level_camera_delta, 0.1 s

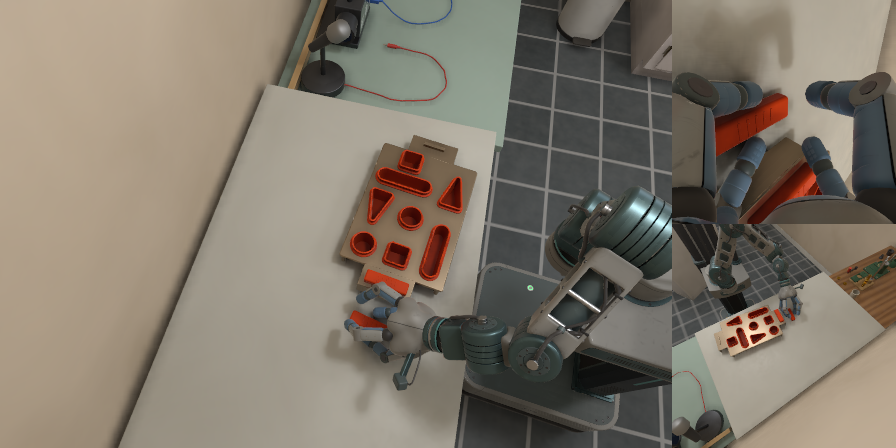R 71 921 226, -66 68 32, -13 -52 84, 58, tips 0 -38 158, 39 0 158, 0 39 158, -39 0 157. Base. Camera 961, 1 91 43, 100 -1 0

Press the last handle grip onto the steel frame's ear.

R500502500500500500501t500500500i500500500m500500500r500500501 B500500500
